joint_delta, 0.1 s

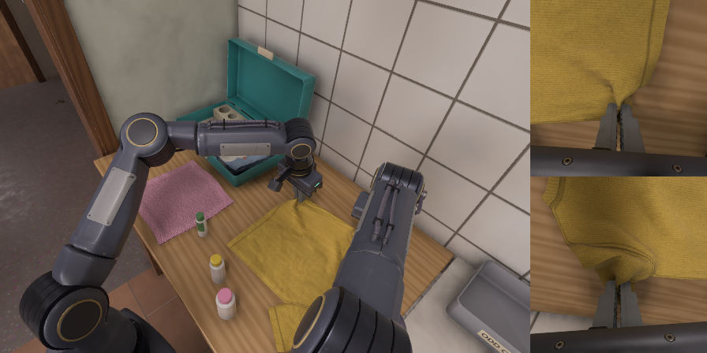R joints -23 53 -7 53 -14 65 4, 659 -40 82, 27 9 -96, -31 95 0, 4. L joints 16 54 55 67 -66 81 38, 621 161 53, 19 0 -98, -3 100 0, 4. Torso joints 405. Base. Camera 182 -180 670, 47 53 -71, 77 -64 3

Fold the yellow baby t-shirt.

R473458481569491471553501 L514475504546497477528501 B500500500
